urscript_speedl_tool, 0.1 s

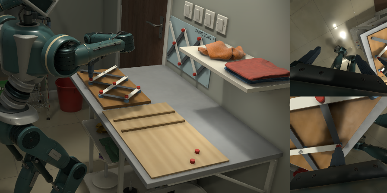R -245 792 1953, 0 100 0, -35 0 -94, 0. L -561 609 2118, 0 100 0, 96 0 -27, 110. Base. Camera 862, 3 42 91, 100 -7 0

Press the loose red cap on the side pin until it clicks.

speedl(in_tool([0.000, 0.001, 0.019, 0.00, 0.00, 0.00]), a=5) # right
rq_move(255) # right
speedl(in_tool([0.000, 0.000, 0.000, 0.00, 0.00, 0.00]), a=5) # left
rq_move(0) # left
set_base([0.000, 0.000, 0.00])
